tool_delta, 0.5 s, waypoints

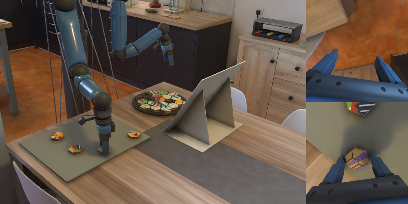R -189 797 1197, 0 100 0, -27 0 96, 66. L 125 704 2101, 21 97 6, -29 0 96, 94. Base. Camera 1568, 1 43 90, 100 -3 0

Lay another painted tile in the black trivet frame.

R500500497500500500480 L500500500500500500500 B501500500
